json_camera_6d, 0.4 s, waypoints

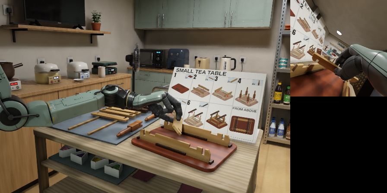R 112 83 902, 67 74 1, 71 -64 -30, 3, tips 20 47 147, 31 68 150, 8 70 149, -14 52 68. Base. Camera 381, 2 -98 -22
{"arm": {"position": [0.112, 0.083, 0.902], "rotation": [0.212, -0.212, 0.954, 0.707, -0.641, -0.299], "gripper": 0.003, "thumb": [0.020, 0.047, 0.147], "index": [0.031, 0.068, 0.150], "middle": [0.008, 0.070, 0.149], "ring": [-0.014, 0.052, 0.068]}, "base": [0.000, 0.000, 0.000]}

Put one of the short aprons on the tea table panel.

{"arm": {"position": [0.105, 0.065, 0.905], "rotation": [0.302, -0.236, 0.923, 0.759, -0.526, -0.383], "gripper": 0.000, "thumb": [0.021, 0.055, 0.144], "index": [0.030, 0.062, 0.148], "middle": [0.007, 0.065, 0.147], "ring": [-0.014, 0.052, 0.068]}, "base": [0.000, 0.000, 0.000]}
